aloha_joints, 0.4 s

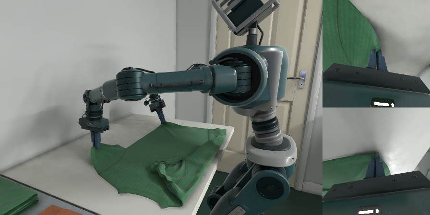R joints 84 25 -103 63 -75 91 -144, 499 -186 834, -37 -1 -93, 0 -100 0, 3. L joints 88 36 -105 64 -85 74 -62, 582 284 850, 2 0 -100, 100 1 2, 4. Torso joints 376. Base. Camera -46 914 1226, 44 -87 -24, -89 -45 -1
[1.533, 0.633, -1.837, 1.114, -1.483, 1.283, -1.084, 0.04, 1.458, 0.444, -1.804, 1.093, -1.309, 1.582, -2.522, 0.03, 0.376, 0.000, 0.000, 0.000]

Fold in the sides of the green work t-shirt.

[1.636, 0.751, -1.842, 1.346, -1.524, 1.296, -0.969, 0.05, 1.533, 0.595, -1.809, 1.427, -1.427, 1.444, -2.336, 0.00, 0.378, 0.000, 0.000, 0.000]
